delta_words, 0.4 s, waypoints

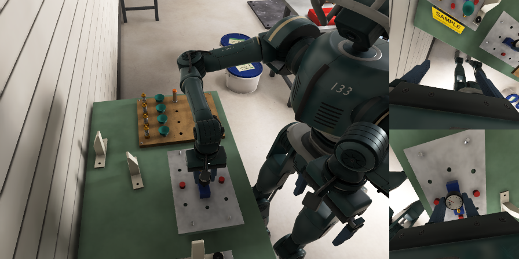R 42 760 532, 0 100 1, -99 0 -17, 39. L 260 549 299, 0 100 0, -41 0 91, 110. Base. Camera 902, 1 72 70, 100 -2 0

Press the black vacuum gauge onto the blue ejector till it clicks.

R down 18 tipaway 0 close 8 L right 0 B500500500
